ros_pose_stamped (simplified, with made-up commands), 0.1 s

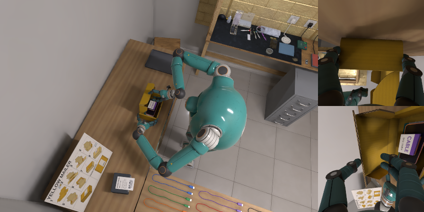R 446 -16 208, 82 1 -57, -57 1 -82, 44, tips 0 -31 146, 12 30 147, -12 30 147. L 446 90 42, 0 -84 -54, 100 1 0, 126, tips 0 79 143, 12 -75 146, -12 -77 145. Base. Camera 199 719 1510, 12 -46 -88, -95 -32 4
right_pose: {position: {x: 0.4465, y: -0.0160, z: 0.2083}, orientation: {x: -0.626, y: 0.627, z: -0.322, w: 0.333}}
right_gripper: {position: 0.0443}
right_thumb: {thumb_x: 0.0000, thumb_y: -0.0313, thumb_z: 0.1457}
right_index: {index_x: 0.0115, index_y: 0.0299, index_z: 0.1467}
right_middle: {middle_x: -0.0115, middle_y: 0.0303, middle_z: 0.1465}
left_pose: {position: {x: 0.4455, y: 0.0897, z: 0.0418}, orientation: {x: 0.618, y: 0.622, z: -0.339, w: 0.341}}
left_gripper: {position: 0.1261}
left_thumb: {thumb_x: 0.0000, thumb_y: 0.0788, thumb_z: 0.1433}
left_index: {index_x: 0.0115, index_y: -0.0753, index_z: 0.1456}
left_middle: {middle_x: -0.0115, middle_y: -0.0772, middle_z: 0.1445}
base: {forward: 0.0000, left: 0.0000, turn_left: 0.000}

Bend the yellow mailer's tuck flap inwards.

right_pose: {position: {x: 0.4438, y: -0.0159, z: 0.2124}, orientation: {x: -0.632, y: 0.633, z: -0.310, w: 0.322}}
right_gripper: {position: 0.0435}
right_thumb: {thumb_x: 0.0000, thumb_y: -0.0308, thumb_z: 0.1455}
right_index: {index_x: 0.0115, index_y: 0.0296, index_z: 0.1469}
right_middle: {middle_x: -0.0115, middle_y: 0.0302, middle_z: 0.1468}
left_pose: {position: {x: 0.4458, y: 0.0887, z: 0.0409}, orientation: {x: 0.618, y: 0.622, z: -0.338, w: 0.341}}
left_gripper: {position: 0.1231}
left_thumb: {thumb_x: 0.0000, thumb_y: 0.0507, thumb_z: 0.1512}
left_index: {index_x: 0.0115, index_y: -0.0518, index_z: 0.1516}
left_middle: {middle_x: -0.0115, middle_y: -0.0556, middle_z: 0.1513}
base: {forward: -0.0001, left: 0.0001, turn_left: 0.000}
